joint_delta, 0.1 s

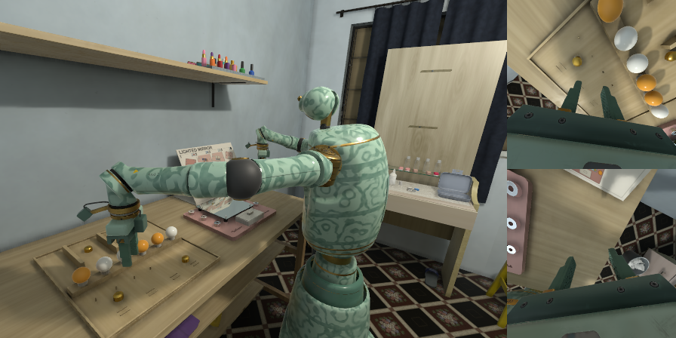R joints 80 62 -58 117 135 -134 81, 457 -305 144, 0 -1 -100, 34 -94 1, 62. L joints 113 66 -110 62 131 -99 51, 533 566 105, 0 -3 -100, 44 -90 3, 37. Torso joints 231. Base. Camera 66 972 500, 31 -91 -26, -94 -34 5

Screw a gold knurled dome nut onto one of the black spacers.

L471476511393501501453500 B500500500
